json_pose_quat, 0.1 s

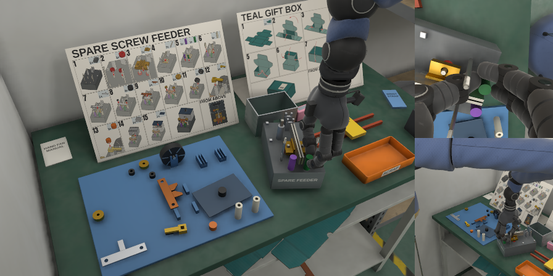R 528 -403 111, -2 6 -100, -88 46 4, 3, tips 0 -15 175, 15 2 173, -15 20 179. Base. Camera 268 198 734, 52 -51 -69, -69 -72 0
{"arm": {"position": [0.528, -0.403, 0.111], "rotation": [0.005, -0.516, 0.856, 0.029], "gripper": 0.003, "thumb": [0.000, -0.015, 0.175], "index": [0.015, 0.002, 0.173], "middle": [-0.015, 0.020, 0.179]}, "base": [0.000, 0.000, 0.000]}

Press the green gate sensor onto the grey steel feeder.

{"arm": {"gripper": 0.007, "thumb": [0.000, -0.017, 0.175], "index": [0.015, 0.004, 0.173], "middle": [-0.015, 0.021, 0.178]}}
